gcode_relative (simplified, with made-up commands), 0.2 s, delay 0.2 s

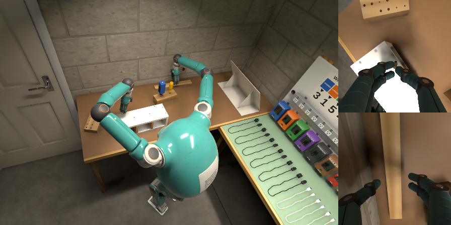R 546 -514 67, 0 -2 -100, -90 44 -1, 60, tips 0 -39 145, 12 37 147, -12 38 147. L 483 72 163, 4 13 -99, 50 -86 -9, 0, tips 0 10 145, 12 -9 147, -12 -7 146. Base. Camera -257 578 1234, 38 -52 -77, -71 -69 12

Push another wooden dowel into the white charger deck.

T2 G91 G1 X-0.1 Y0.3 Z-3.9 A0.0 B0.0 C0.0 S0.0
